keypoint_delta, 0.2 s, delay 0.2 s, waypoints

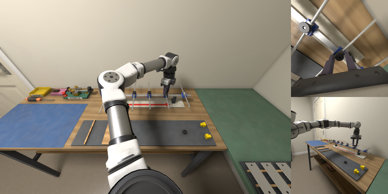R 143 456 563, 1 100 0, 55 -1 84, 33. Base. Head 0 42. Camera 1368, 0 67 74, 100 0 0

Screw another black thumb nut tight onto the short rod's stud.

R499500501530499507473500490 B499500500 E502500
